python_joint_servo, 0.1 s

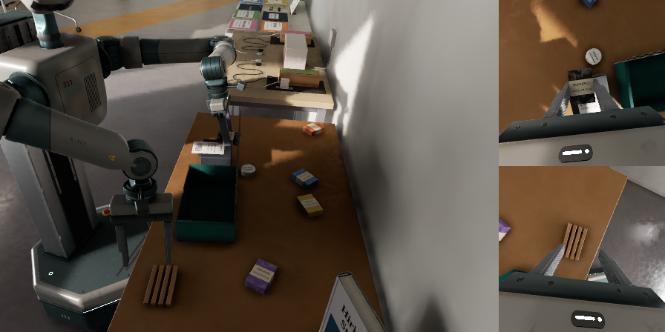R joints -43 136 25 105 106 -62 105, 590 -430 100, 6 -18 -98, -91 -42 2, 87. L joints 91 32 -81 112 82 -99 90, 598 131 116, 20 5 -98, 21 -98 -1, 55. Torso joints 594. Base. Camera 943 -899 787, -20 78 -59, 96 28 5
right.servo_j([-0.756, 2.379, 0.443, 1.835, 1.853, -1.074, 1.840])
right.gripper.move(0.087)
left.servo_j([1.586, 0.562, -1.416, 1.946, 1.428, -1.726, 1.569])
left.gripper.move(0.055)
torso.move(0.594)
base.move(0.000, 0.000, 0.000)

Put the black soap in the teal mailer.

right.servo_j([-0.825, 2.401, 0.490, 1.771, 1.840, -1.089, 1.969])
left.servo_j([1.597, 0.358, -1.427, 1.837, 1.427, -1.747, 1.734])
left.gripper.move(0.049)
